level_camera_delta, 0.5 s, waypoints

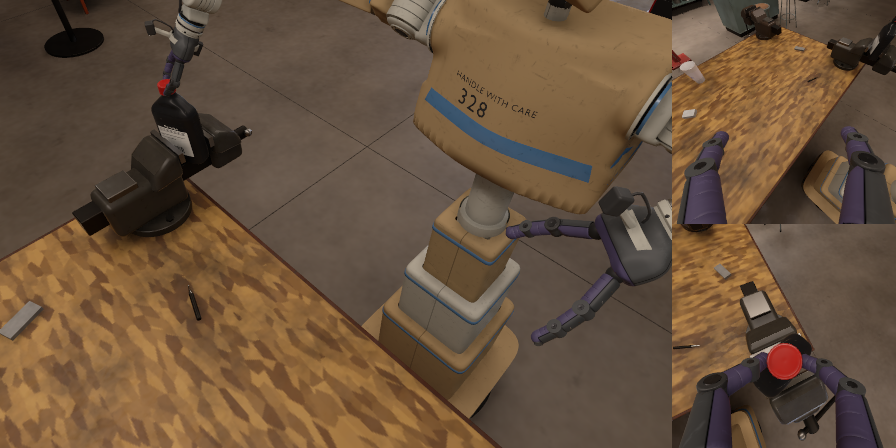R -408 619 954, -52 84 -17, -31 0 95, 31, tips 0 -23 145, 0 24 145. L 234 463 301, -73 68 4, 5 -1 100, 126, tips 0 75 146, 0 -74 147. Camera 962, 0 77 64, 100 0 0

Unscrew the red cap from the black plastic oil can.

R500500501501486500485t500541476i500445460 L500500500500500500500t500500500i500500500
